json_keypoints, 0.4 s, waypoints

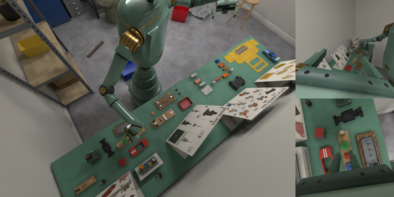R 245 -675 102, -18 -38 -91, -90 45 -1, 27. L 437 248 520, 17 -98 -7, -93 -14 -34, 110. Base. Camera 398 -698 1092, -17 34 -93, 87 49 2
{"right": {"points": [266.5, -629.9, 210.8, 266.2, -685.4, 101.8, 224.1, -664.5, 101.4]}, "left": {"points": [416.6, 366.2, 527.9, 377.1, 239.2, 497.2, 497.8, 257.4, 542.0]}, "base": [0.0, 0.0, 0.000]}

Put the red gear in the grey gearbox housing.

{"right": {"points": [266.2, -628.5, 161.2, 265.5, -684.0, 52.6, 226.1, -664.5, 51.7]}, "left": {"points": [416.8, 366.3, 527.8, 377.3, 239.3, 497.2, 498.0, 257.4, 541.9]}, "base": [0.0, 0.2, 0.000]}
